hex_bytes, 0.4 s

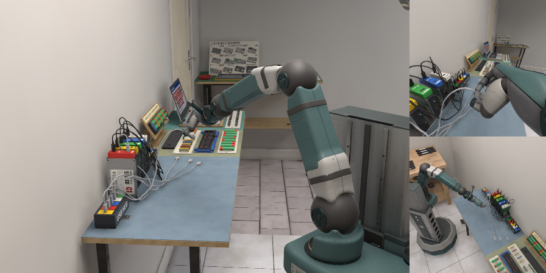R -87 477 1625, -65 74 15, 10 -11 99, 0, tips 18 38 106, 19 52 108, 6 45 62. Base. Camera 681, -1 29 96, 100 2 0

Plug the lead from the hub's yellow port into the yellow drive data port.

A1B73880C7FFAFEA07FFF800800800800800800800800800800800800
